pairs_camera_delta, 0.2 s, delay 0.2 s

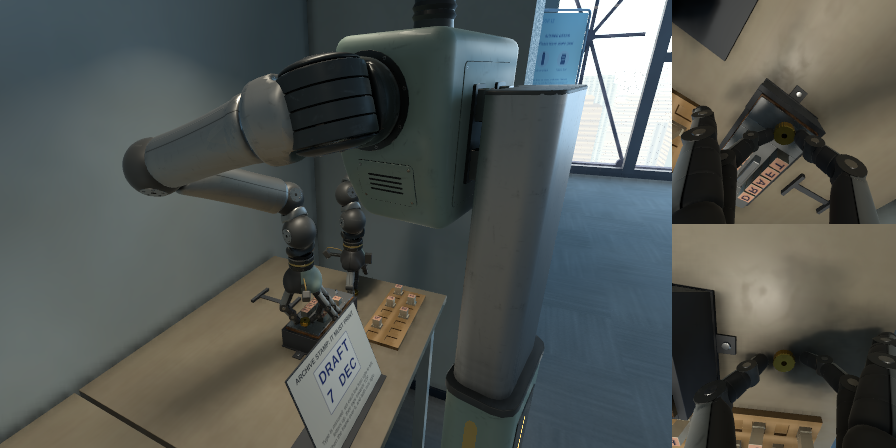R 54 207 1167, 2 93 37, 24 -36 90, 35, tips 0 -27 145, 23 99 132, 0 26 146, -23 102 130. L -77 233 921, 2 93 37, -99 6 -9, 20, tips 0 20 144, 23 -85 142, 0 -17 146, -23 -85 142. Base. Camera 1423, -3 -93 -37

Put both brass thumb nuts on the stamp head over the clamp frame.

R: position x=+2 y=+3 z=+1 rotation rx=-0.1 ry=+0.0 rz=-0.2 grip=+7 thumb thumb_x=+0 thumb_y=-3 thumb_z=+1 index index_x=+0 index_y=+4 index_z=-3 middle middle_x=+0 middle_y=+4 middle_z=+2 ring ring_x=+0 ring_y=+0 ring_z=+0 | L: position x=+0 y=+0 z=+0 grip=-14 thumb thumb_x=+0 thumb_y=-11 thumb_z=-4 index index_x=+0 index_y=-5 index_z=-3 middle middle_x=+0 middle_y=+16 middle_z=-7 ring ring_x=+0 ring_y=-5 ring_z=-3 | base forward=+0 left=+0 turn_left=+0.0
